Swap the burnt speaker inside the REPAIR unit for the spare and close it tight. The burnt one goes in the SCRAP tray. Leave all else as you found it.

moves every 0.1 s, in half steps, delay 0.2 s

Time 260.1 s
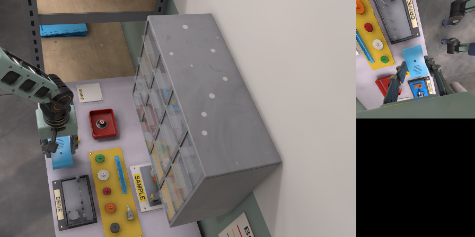C555 R466749375501600500404501472055e423611340

R486496603e510516551
R485500610
R485502605
R486506594
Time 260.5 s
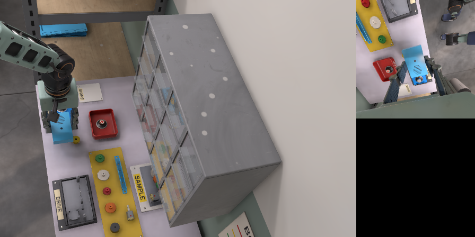C555 R463745397500600499404500472055e422611352

R490518565
R494528532
R499532512
R502528504
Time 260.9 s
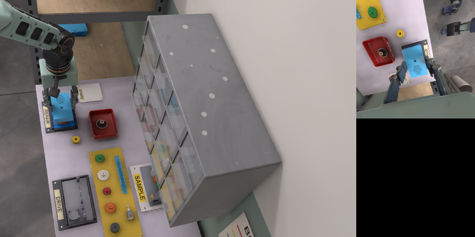C555 R461748412500600499404500472055e425616362

R500516500
hold
hold
hold
